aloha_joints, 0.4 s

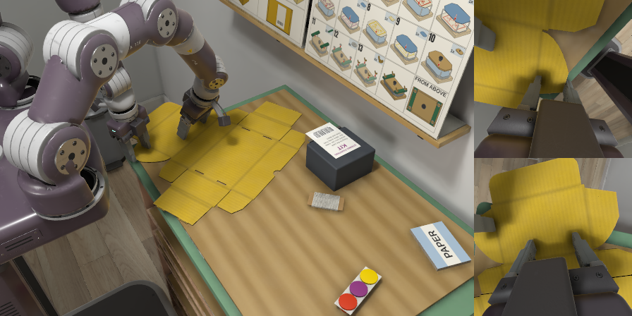R joints -26 47 33 67 44 38 -122, 429 101 29, -16 40 -90, 93 37 0, 75. L joints -26 -3 78 100 -48 4 8, 267 101 23, 7 3 -100, -92 -39 -8, 46. Torso joints 759. Base. Camera 44 -857 814, 35 66 -67, 85 -52 -6
[-0.459, -0.059, 1.353, 1.748, -0.846, 0.078, 0.132, 0.49, -0.460, 0.828, 0.583, 1.171, 0.763, 0.670, -2.129, 0.79, 0.759, 0.000, 0.000, 0.000]

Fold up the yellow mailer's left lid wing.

[-0.422, -0.026, 1.187, 1.867, -0.831, 0.078, 0.078, 0.46, -0.462, 0.838, 0.589, 1.167, 0.768, 0.661, -2.137, 0.80, 0.759, 0.000, 0.000, 0.000]
